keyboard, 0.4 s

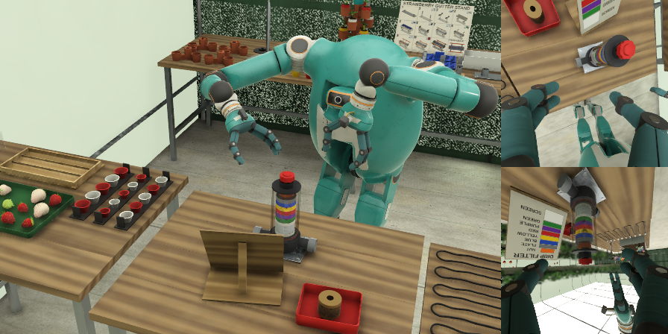R 27 728 1385, 48 52 -71, 82 1 57, 109, tips 0 -64 146, 12 63 146, -12 62 146. L 240 668 1267, -26 97 2, -75 -21 63, 74, tips 0 46 145, 12 -45 147, -12 -45 147. Base. Camera 975, 0 49 87, 100 -1 0

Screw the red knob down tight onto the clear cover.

esc
